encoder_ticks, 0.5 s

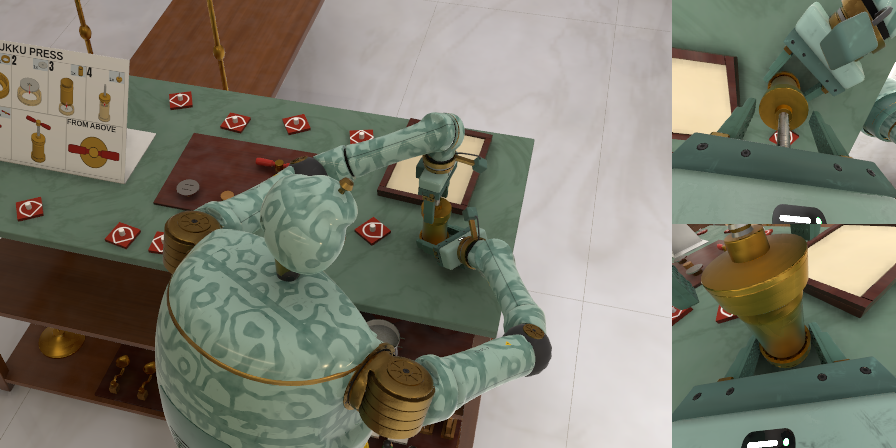R joints 80 17 -89 66 141 -32 119, 618 75 17, 19 88 -44, 98 -21 0, 67. L joints 87 7 -54 62 115 -143 -152, 617 78 117, 0 0 -100, -95 -30 0, 75. Torso joints 238. Base. Camera -494 -708 1507, 49 48 -73, 68 -74 -3
2955,2240,1032,2794,3649,1681,3398,67,3039,2124,1428,2753,3355,424,318,75,238,0,0,2048

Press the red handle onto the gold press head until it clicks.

2955,2241,1032,2796,3648,1682,3396,57,3110,2154,1366,2760,3455,426,538,75,238,0,0,2048
